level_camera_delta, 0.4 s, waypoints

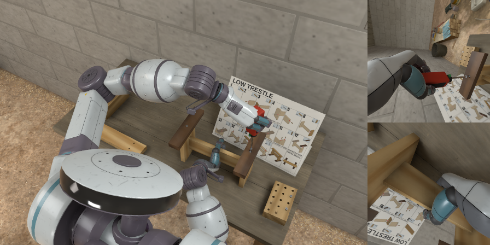R 112 1123 807, 44 -17 88, 7 98 16, 25, tips 22 29 150, 30 81 151, 7 66 151. L 207 825 700, 57 70 44, -63 2 78, 35, tips 23 -30 153, 31 -85 154, 6 -86 154. Base. Camera 1222, -3 77 64, 100 4 0

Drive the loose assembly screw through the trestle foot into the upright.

R500500500499500499485t504543486i500483496m500492497 L501507501500501501485t505450478i498534486m500517493
